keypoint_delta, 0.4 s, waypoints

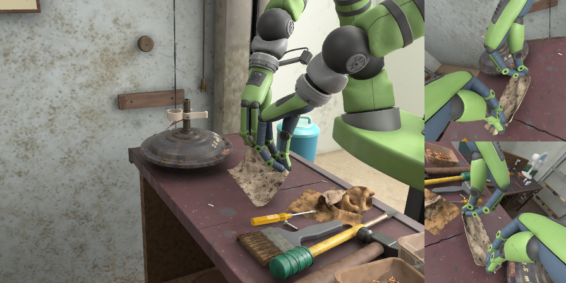R 105 355 901, 5 100 8, -53 9 -84, 0, tips 15 36 146, 23 46 144, 6 46 145. L 146 355 779, 9 100 4, 93 -7 -36, 0, tips 15 -34 146, 23 -45 144, 6 -46 144. Camera 430, 1 37 93, 100 -2 0

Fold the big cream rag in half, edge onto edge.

R490466489515499488514499489t500509499i499496498m500496499 L501466477501499513500499510t501491499i498505498m500502499
